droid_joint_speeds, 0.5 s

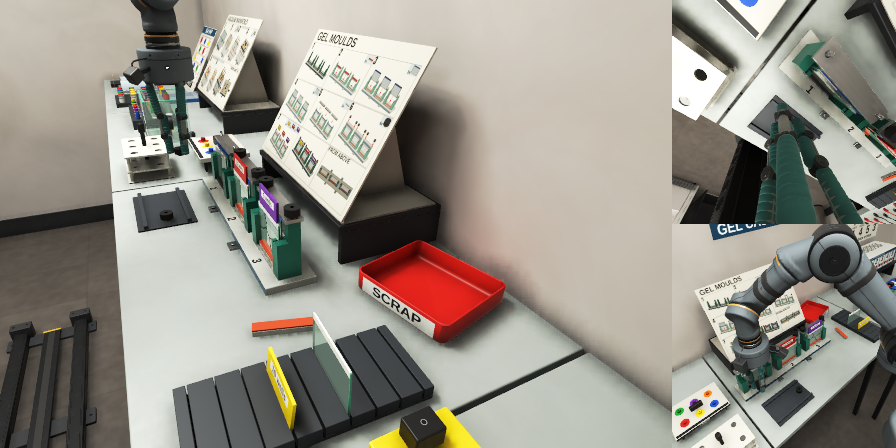R joints -9 -34 36 97 -15 55 -56, 506 288 110, 0 0 -100, 100 -9 1, 23. Torso joints 751. Base. Camera 410 -656 399, 40 79 -47, 90 -44 2

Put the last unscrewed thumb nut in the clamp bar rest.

[-0.05, -0.05, 0.03, 0.58, 0.24, -0.72, 1.93, 0.89, 0.000, 0.000, 0.000, 0.000]
